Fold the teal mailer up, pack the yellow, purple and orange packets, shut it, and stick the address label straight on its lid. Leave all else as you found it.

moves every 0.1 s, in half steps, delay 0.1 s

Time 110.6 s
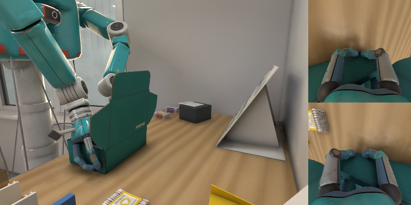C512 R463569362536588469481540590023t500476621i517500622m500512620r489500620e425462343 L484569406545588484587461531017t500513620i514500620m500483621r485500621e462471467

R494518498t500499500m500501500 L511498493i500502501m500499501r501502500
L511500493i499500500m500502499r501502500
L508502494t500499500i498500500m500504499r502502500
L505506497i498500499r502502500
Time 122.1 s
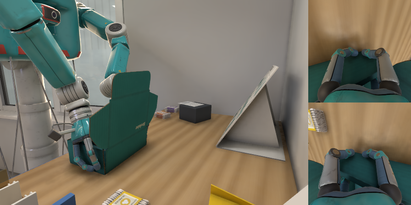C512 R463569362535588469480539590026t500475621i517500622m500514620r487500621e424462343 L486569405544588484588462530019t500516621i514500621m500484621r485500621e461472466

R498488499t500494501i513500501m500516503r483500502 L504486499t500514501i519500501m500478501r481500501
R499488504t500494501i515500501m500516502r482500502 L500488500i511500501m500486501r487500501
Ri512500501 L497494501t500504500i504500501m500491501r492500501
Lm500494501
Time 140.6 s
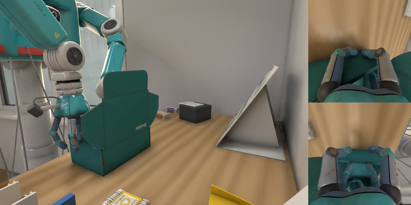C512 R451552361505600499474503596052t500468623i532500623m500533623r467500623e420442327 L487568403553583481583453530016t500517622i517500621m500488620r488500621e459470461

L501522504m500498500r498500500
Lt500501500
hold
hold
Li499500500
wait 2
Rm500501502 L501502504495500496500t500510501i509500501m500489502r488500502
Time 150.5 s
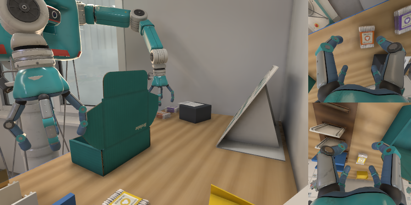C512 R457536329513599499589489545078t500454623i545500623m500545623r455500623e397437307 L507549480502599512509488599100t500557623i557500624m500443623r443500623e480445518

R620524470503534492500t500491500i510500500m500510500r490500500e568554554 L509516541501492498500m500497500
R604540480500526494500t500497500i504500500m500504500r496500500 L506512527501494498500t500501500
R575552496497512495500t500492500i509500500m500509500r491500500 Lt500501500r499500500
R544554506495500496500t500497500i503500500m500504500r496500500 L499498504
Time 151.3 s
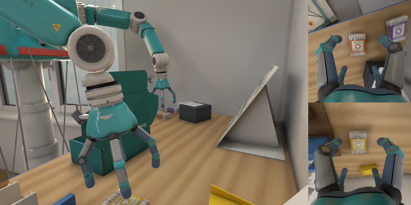C512 R486552325518598495596483523105t500441623i559500624m500559624r441500624e416459327 L510553488503599512503488599106t500560623i559500624m500440624r441500624e479447522

R499498502
hold
hold
hold
L498496499
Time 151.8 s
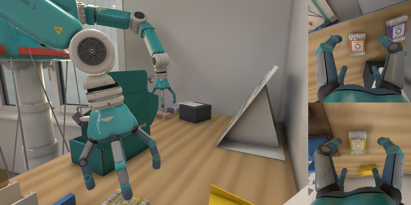C512 R486552325518598495596484524106t500440623i559500624m500559624r441500624e416460328 L510553488503599512503488599106t500560623i559500624m500440624r441500624e479447522

L496496499
R498496499
L497496501
hold
hold
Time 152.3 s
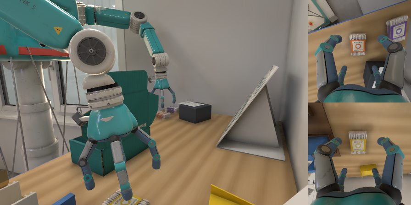C512 R486552325518598495596484524106t500440623i559500624m500559624r441500624e416460327 L509552488503599512503488599106t500560623i559500624m500440624r441500624e479446522

R497506501 L497508501
R497518501 L497518501500498500500
R499532502 L498532499
R500538500t500501500i499500500m500499500r501500500 L500540500t500499500i501500500
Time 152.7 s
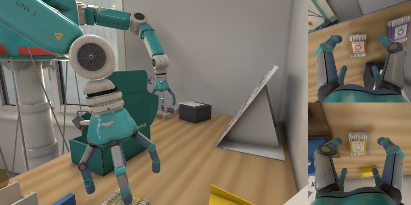C512 R486555325518598495596484524106t500440623i559500624m500559624r441500624e416461328 L509555488503599512502488599106t500560623i559500624m500440624r441500624e479448522

R497540501 L499542502t500495500i495500500m500506500r506500500
R497536501t500502500i498500500m500498500r502500500 L498538499t500498500i498500500m500502500r502500500
R499532502t500505500i497500500m500496500r503500500 L498532499t500497500i497500500m500503500r503500500
R500526500t500502500i498500500m500498500r502500500 L498528499t500493501i492500501m500508501r508500501
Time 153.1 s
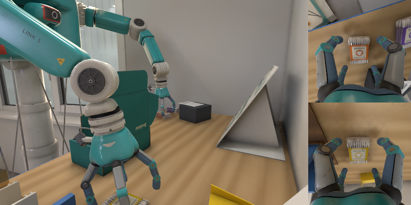C512 R486564325518598495596484524103t500442623i558500624m500558624r442500624e417470335 L509565488502599512502488599100t500557623i556500624m500443623r444500624e478456519

R500518500t500502500i497500500m500497500r503500500 L499518502t500501500i498500500m500502500r502500500
R500510500t500505500i491500500m500491500r509500500 L498510499t500502499i502500499m500498499r498500499
Rt500501500i498500500m500497500r502500500 L500502500m500496499
Rt500498500i502500500m500503500r497500500 L497500501
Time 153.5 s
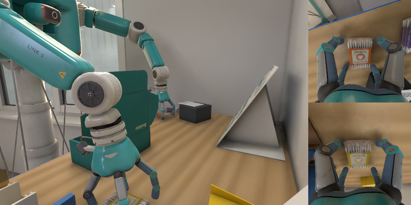C512 R486568325518598495596484524092t500447623i552500624m500552624r448500624e418475341 L509569488503599512502488599098t500556623i555500624m500445623r446500623e477460518

hold
Rt500503500i496500500m500496500r504500500 Lt500494500i496500500m500504500r505500500
Rt500512500i490500500m500489500r510500500 Lt500485500i488500500m500512500r513500500
Rt500513500i490500500 Li487500500m500512500r513500500
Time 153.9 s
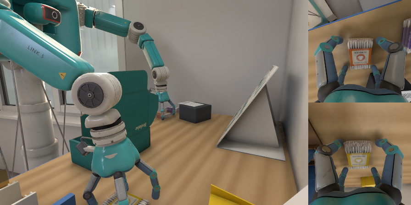C512 R486568325518598495596484524093t500447623i553500624m500553624r447500624e418476341 L509569488503599512502488599094t500553623i554500623m500446623r446500623e477460518

Ri489500500m500489500r510500500 Lt500492500i488500500m500512500r513500500
Rt500504500i489500500m500489500r511500500 Lt500501500i497500500m500512500r512500500
Rt500491500i501500500m500488500r507500500 Lt500507500i496500500m500503500r503500500
Rt500496500i496500499m500497499r503500499 Lt500502500i491500499m500507499r507500499
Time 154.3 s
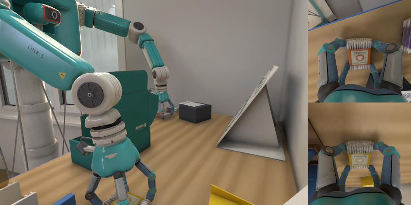C512 R486568325518598495596484524074t500455624i545500624m500542624r456500624e418475341 L509569488503599512502488599076t500545623i546500623m500456623r456500623e477460518

Rt500502499i492500498m500494498r508500498 Lt500496500i485500498m500513498r514500498
Rt500508499i486500497m500487496r515500497 Lm500514498
Rm500487498 Li490500499r515500498
Rm500488498
Ri490500499 Lm500512498
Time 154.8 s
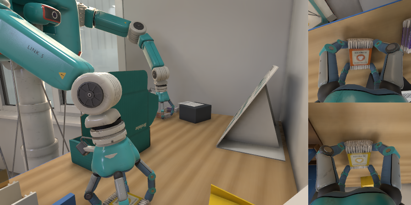C512 R486568325518598495596484524074t500453623i541500622m500540623r456500623e418475341 L509569488503599512502488599077t500547623i541500623m500457623r456500623e477460518

hold
Ri491500499
hold
R497498501
hold
R497496501 L500496500
R497490501 L500488500e503488497
R497482501 L498478499
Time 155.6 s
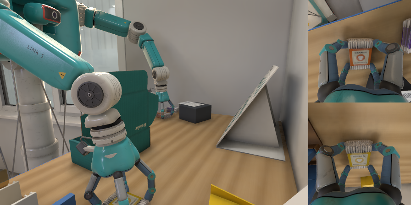C512 R486568325518598495596484524074t500453623i541500623m500540623r456500623e417475341 L509569488503599512502488599077t500547623i541500623m500457623r456500623e477460518

R498462499 L498460499
R496442499e497440446 L497444497
R491420495502502501500e493420439 L491424472499498502500m499512499
R484408492 L481418443501496504500m499512499
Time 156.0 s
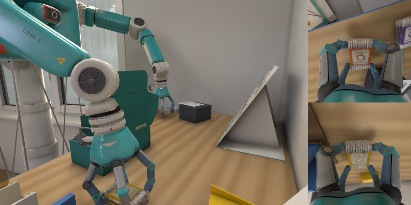C512 R486561325518598495596484524074t500453623i541500623m500540623r456500623e417467333 L509561487503599512502488599077t500547623i541500623m500457623r456500623e478454519

R467406491504502501500 L473430417501494503500m498512499
R447418495505500504500 L467450403499494502500m498512498e509474442
R420438505503494503500 L465468396500492500500m498512498
R398458516499490502500 L462480394498490499500m498512498
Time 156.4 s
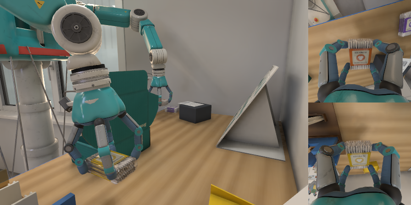C512 R480543324517598497596484522074t500453623i541500623m500540623r456500623e411449319 L504547471500599512499488599077t500547623i541500623m500457623r456500623e481445513

R388480526 L454486392499490497500m498512498
R394490534499496502500i490501499m499488498r513501498 L455486390499490497500m498512498e493506413
R401496549i490501499m499488498r514501498e464476475 L453490387499490497500m498512498
R409498558499498502500i490501499m499488498r514501498e473482485 L451492389499490497500m498512498
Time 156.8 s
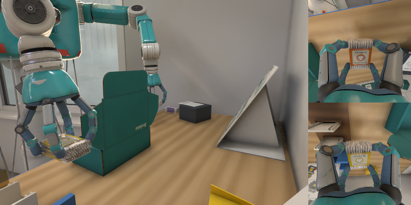C512 R458537328517598496595485527074t500453623i541500623m500540623r456500623e398438308 L496544448501599512491488599077t500547623i541500623m500457623r456500623e480445496

R432496553i490501498m498488498r514501498 L449494388497490497500m498512498
R454498537499500502500i490501498m498488498r513501498 L450498392497492497500m498512498
R477498520i490501498m498488498r513501498 L449500394497494497500m497512498
Ri490501499m498488498r514501498 L446502396497496497500m497512498
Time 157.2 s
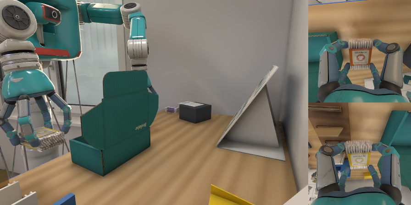C512 R443537338516599496595485528074t500453623i541500623m500540623r456500623e394436305 L486544424501599511484489598077t500547623i541500623m500457623r456500623e475449477

Ri490501499m498488498r514501498 L446506397497496497500m497512498e444530416
Ri490501499m498488498r514501498 L448506404497496497500m497512498e437528418
R497496501i490501498m498488498r513501498 L458504425496496499500m497512498
Ri490501498m498488498r513501498 L470502450496498499500m497512498
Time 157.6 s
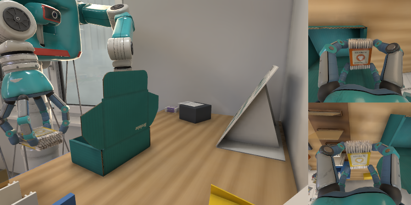C512 R443537339516599496595486528074t500453623i541500623m500540623r456500623e394436305 L475545402503600509480491598077t500547623i541500623m500457623r456500623e463455459

Ri490501498m498488498r514501498 L485502476m497512498
Ri490501498m498488498r514501498 Lm497512498
Ri490501498m498488498r514501498 Lm497512498
Ri490501499m498488498r513501498 Li491500499m497512498
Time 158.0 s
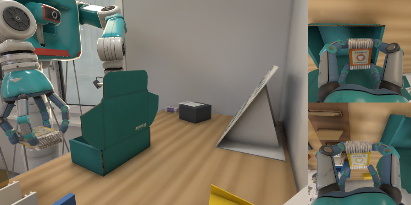C512 R443537339516599496595486528074t500453623i541500623m500540623r456500623e394436305 L471546395503600508479493598077t500547623i541500623m500457623r456500623e457458454

Ri490501499m498488498r513501498 Lm497512498
Ri490501499m498488498r514501498 Lm497512498
R501498503i490501498m498488498r514501498 L501496503500498500500m497512498 B500500499
R503498503i490501498m498488498r514501498 L501498504i492501499m497512498 B500500496
R504498506500498500500i490501498m498488498r513501498 L502498507500498500500m497512498 B500500492
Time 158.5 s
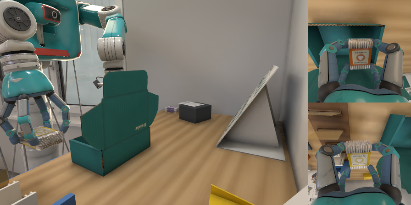C512 R443537339516599496595486528074t500453623i541500623m500540623r456500623e394436305 L471546395503600508479493597077t500547623i541500623m500457623r456500623e458458454

R504496506i491501498m498488498r513501498 L501498509m497512498 B500500487
R504496506500498500500i491501499m497488498r514501498 L501496509501498498500m497512498 B500500483
R510496508500496500500i491501499m497488498r514501498 L503496511501496498500m497512498 B500499480
R515496511500494500500i491501499m497488498r514501498 L505496516500494500500i492501499m496512498 B500498479
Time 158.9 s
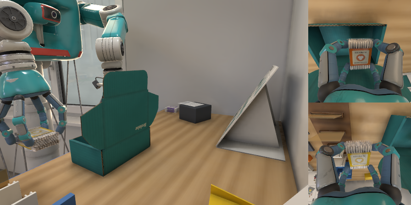C512 R441537338515599496596486526074t500453623i541500623m500540623r456500623e391437306 L470546394504600508481493598077t500547623i541500623m500457623r456500623e459458453

R521496513500494500500i490501499m497488498r513501498 L508496520499494502500i492501499m496512498 B500497478
R525498515500494500500i491501498m497488498r513501498 L511498523500492500500i492501499m496512498 B500496477
R527498515501492498500i491501498m497488498r514501498 L511498525500492500500i492501499m496512498 B500496478
R526496517501492498500i491501499m497488498r514501498 L510498527500492500500i492501499m496512498 B500495480
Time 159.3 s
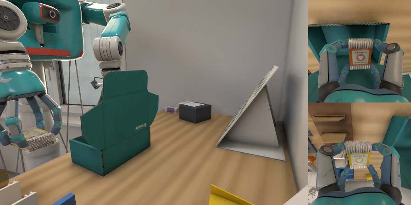C512 R439537337515599495596486525074t500453623i541500623m500540623r456500623e387437307 L469546392504600508482493598077t500547623i541500623m500457623r456500623e464456451

R526496517498492499500i491501499m497488498r514501498 L510496527500492500500i492501499m496512498 B500494482
R524498516498492499500i491501499m497488498r513501498 L509496524500494500500i492501499m496512498e518488516 B500493485
R521498513500492500500i491501499m497488498r513501498 L508496520500494500500i492501499m496512498e513488511 B500492488
R516496510i491501499m497488498r514501498 L505498516500494500500i493501499m496512498 B500491491
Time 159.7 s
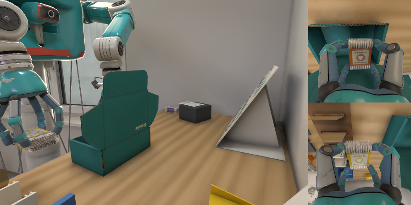C512 R440537338516599495596486526074t500453623i541500623m500540623r456500623e385438310 L470546393504600508482493598077t500547623i541500623m500457623r456500623e469454451

R512496508500496500500i491501499m497488498r514501498 L504496512500494500500i493501499m496511498r514501498
R510496508500496500500i491501499m497488498r514501498e513494506 L504496512i493501499m496511498r514501498
R508496507i491501499m497488498r513501498 L503496509500498500500i493501499m496512498r514501498
R507498504500498500500i491501499m497488498r513501498 L502498507500498500500i493501499m496512498r515501498
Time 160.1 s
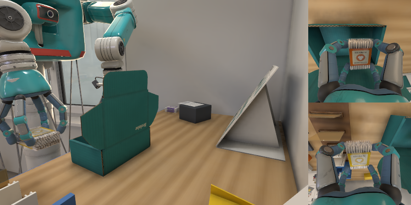C512 R442537339516599496595486527074t500453623i541500623m500540623r456500623e386438312 L470546395503600508480493598077t500547623i541500623m500457623r456500623e471453451

R503498503i491502499m497488498r514502498 L501498504i493501499m496512498r515501498
Ri491502499m497488498r514502498 Li493501499m496512498r514501498
Ri491502499m497488498r514502498 Li493501499m496511498r514501498
Ri491502498m497488498r513502498 Li493501499m496511498r514501498
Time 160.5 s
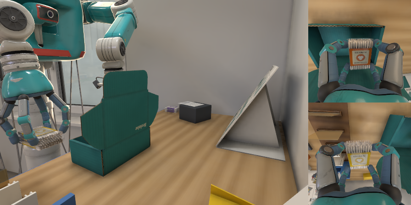C512 R442537339516599496595486528074t500453623i541500623m500540623r456500623e386438312 L471546396503600508479493597077t500547623i541500623m500457623r456500623e472453452

Ri491502498m497488498r513502498 Li493501499m496511498r514501498
Ri491502499m497488498r514502498 Li493501499m496512499r515501498
Ri491502499m497488498r514502498 Li493501499m496512499r515501498 B500500500
Ri491502499m497488498r514502498 L500504500i493501499m496511499r514501498
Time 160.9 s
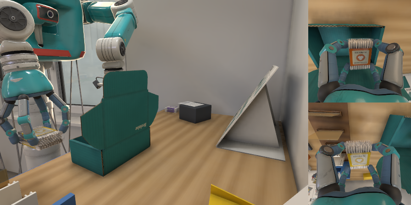C512 R442537340516599496595486528074t500453623i541500623m500540623r456500623e386438312 L471546396503600508479493597077t500547623i541500623m500457623r456500623e472453452

Ri491502499m497488498r513502498 L503516497i493501499m496512498r514501498
Ri491502499m497488498r513502498 L509532492498502499500i493501499m495512498r514501498
Ri491502499m497488498r514502498 L512546489496502499500i493501499m495512498r515501498
Ri491502499m497488498r514502498 L509548491i493501499m495511498r514501498
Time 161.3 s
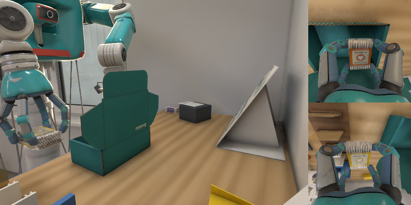C512 R442537339516599496595486528074t500453623i541500623m500540623r456500623e386438312 L472552394503600507480493598077t500547623i541500623m500457623r456500623e470457451

Ri491502499m497488498r514502498 L504544493498502499500i493501499m495511498r514501498
Ri491502499m497488498r513502498 L501538496i493501499m495511498r514501498
Ri491502499m497488498r513502498 L500534500i493501499m495511499r514501498
Ri491502499m497488498r514502498 L500530500i494501499m495511499r514501498
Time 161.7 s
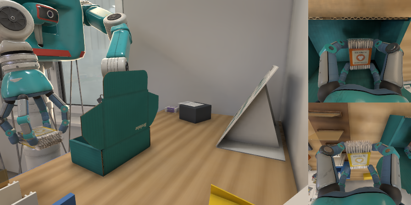C512 R442537339516599496595486528074t500453623i541500623m500540623r456500623e386438312 L473562393503600506481494598077t500547623i541500623m500457623r456500623e464467449

Ri492502499m497488498r514502498 L499526502i494501499m495511499r514501498
Ri492502499m497488498r513502498 L497516501499500497500i493501499m495512498r515501498
Ri492502498m496488498r513502498 L497508501i494501499m497511499r513501498
Ri492502499m496488498r514502498 L498502499t500498500i497500500m498505500r506500500
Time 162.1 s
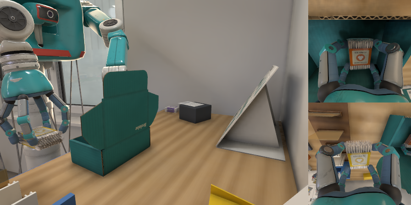C512 R442537339516599496595486528074t500453623i541500623m500540623r456500623e386438312 L473567393504600506480495598077t500547623i541500623m500457623r456500623e459472449

Ri492502499m496488498r514502498 L500500500t500501500i501500500m500499500r499500500
Ri492502499m496488498r513502498 Lt500502500i502500500m500498500r498500500
Ri492502499m496488498r513502498 Lt500503500i503500500m500497500r497500500
Ri492502499m496488498r514502498 Lt500504500i504500500m500496500r496500500
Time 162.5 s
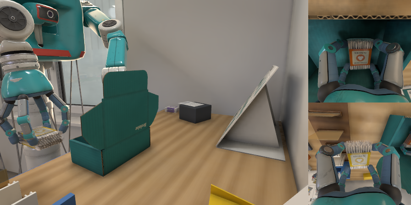C512 R442537339516599496595486528074t500453623i541500623m500540623r456500623e386438312 L473567393504600506480495598081t500549623i543500623m500455623r454500623e458473448

Ri492502499m496488498r514502498 Lt500506500i510500500m500492500r493500500
Ri492502499m496488498r513502498 Lt500503500i508500500
Ri492502499m496488498r513502498 Lm500496500r497500500
Rt500505500i492502499m496488498r514502498 Lt500499500
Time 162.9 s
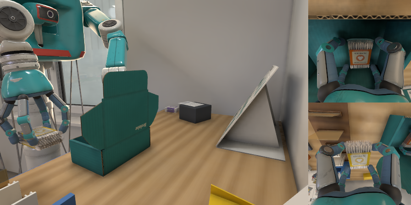C512 R442537339516599496595486528074t500453623i541500623m500540623r456500623e386438312 L473567393504600506480495598093t500554623i551500623m500448623r448500623e458473448

Ri492502499m496488498r514502498
Ri492502499m496488498r513502498
Ri492502499m496488498r513502498
Ri492502499m496488498r513502498
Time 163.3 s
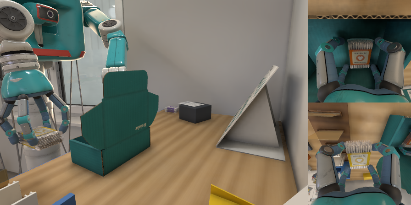C512 R442537339516599496595486528074t500453623i541500623m500540623r456500623e386438312 L473567393504600506480495598092t500553623i552500623m500447623r447500623e458473448

Ri492502499m496488498r513502498
Ri492502499m496488498r513502498
Ri492502499m496488498r513502498
Ri492502499m496488498r513502498
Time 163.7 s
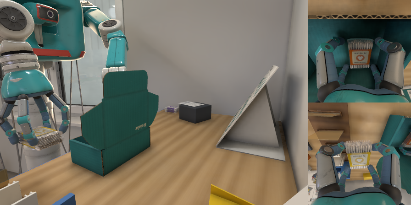C512 R442537339516599496595486528074t500453623i541500623m500540623r456500623e386438312 L473567393504600506480495598092t500553623i552500623m500447623r447500623e458473448

Ri492502499m496488498r513502498
Ri492502499m496488498r513502498
Ri492502499m496488498r513502498 L497494501
Ri492502499m496488498r513502498 L497490501
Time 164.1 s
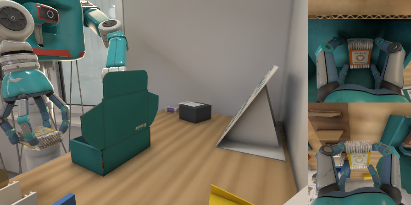C512 R442537339516599496595486528074t500453623i541500623m500540623r456500623e386438312 L473567393504600506480495598092t500553623i552500623m500447623r447500623e458473448

Ri492502499m496488498r513502498 L499478502
Ri492502499m496488498r513502498 L499464502
Ri492502499m496488498r513502498 L497454501e532456504
Ri492502499m496488498r513502498 L496446501499500502500e532450504
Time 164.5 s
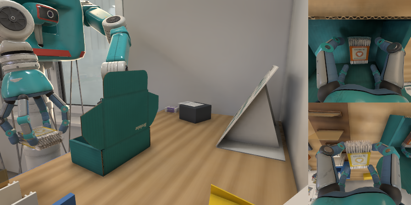C512 R442537339516599496595486528074t500453623i541500623m500540623r456500623e386438312 L473562393504600506480495598092t500553623i552500623m500447623r447500623e462469450

Ri492502499m496488498r513502498 L495436503
Ri492502499m496488498r513502498 L493424508t500501500i502500500m500499500r499500500
Ri493502499m496488498r513502498 L509440541504500501500
Ri493502499m496488498r513502498 L538468582506500502500m500498500r498500500e559454562
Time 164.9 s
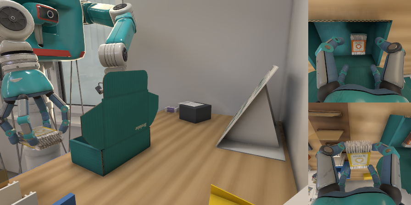C512 R442537339516599496595486528074t500453623i541500623m500540623r456500623e386438312 L473548394504600505481495598093t500553623i553500623m500447623r447500623e470457452

R500498513i493502499m496488498r513502498 L554488611505500504500t500502500i502500500m500498500r498500500e564464580
R501502528500502500500i493502499m496488498r513502498 L557494618507498504500t500501500i501500500e556470584
R504506550499504497500i493502499m496488498r513502498 L553496619508498503500t500502500i502500500m500498500r498500500e546474583
R508512572499506497500i493502499m496488498r513502498 L550496620506500502500e540476587
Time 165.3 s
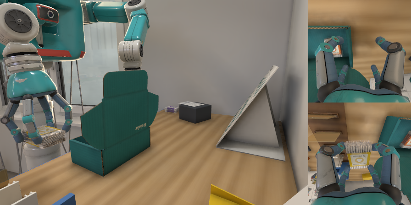C512 R443538343516599496595486527074t500453623i541500623m500540623r456500623e388439313 L484546417502599510480491598096t500555623i555500623m500446623r446500623e483448467

R512514584499506497500i493502499m496488498r513502498 L549500624504500501500e534478594
R516514584499506497500i493502499m496488498r513502498 L550506628504498501500t500501500i501500500m500499500r499500500e527486596
R528512581i493502499m496488498r513502498 L551508631i501500500m500499500r499500500e520484597
R538512576501504498500i493502499m495488498r513502498 L549508632502498501500t500501500e513486599
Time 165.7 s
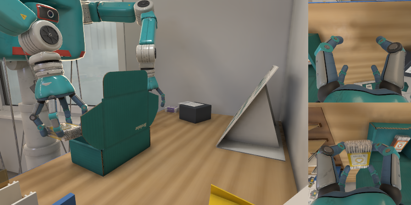C512 R446542360517598494596484523074t500453623i541500623m500540623r456500623e397444320 L495547444501599513479488597099t500556623i556500623m500444624r444500623e490444487

R548510571i493502499m495488498r513502498 L546508627502498501500i501500500m500499500r499500500e506490595
R557510568501504498500i493502499m495488498r513502498 L543510624503496503500i501500500r499500500e500494582
R552508553i493502499m495488498r513502498 L542510613
R540504537i493502499m495488498r513502498 L542508603502498501500
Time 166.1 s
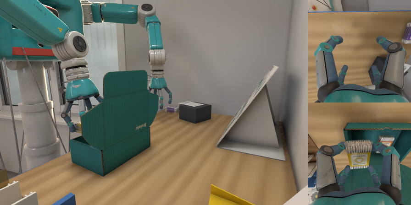C512 R457544375518598494596483520074t500453623i541500623m500540623r456500623e407450332 L505549471500599514478486597100t500557623i557500623m500444624r444500624e492441507

R521504520i493502499m495488498r513502498 L536510594
Ri493502499m495488498r513502498 L535504584501498498500
Ri493502499m495488498r513502498 L535504579
Ri493502499m495488498r513502498 L533504577500498500500
